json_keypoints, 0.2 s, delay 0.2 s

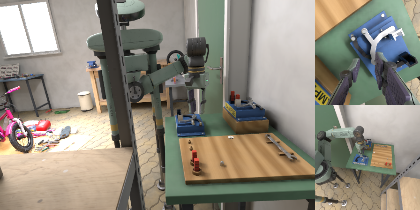R 472 276 909, 2 -1 -100, -65 -76 -1, 30. Base. Camera 1189 61 1177, -95 7 -31, 10 99 -9
{"arm": {"points": [469.4, 276.9, 1029.4, 487.9, 294.8, 909.5, 455.6, 256.9, 909.2]}, "base": [0.0, 0.0, 0.000]}

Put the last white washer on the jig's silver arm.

{"arm": {"points": [517.7, 317.3, 1025.8, 556.7, 324.8, 909.8, 511.2, 305.3, 904.0]}, "base": [-0.1, 0.0, 0.000]}
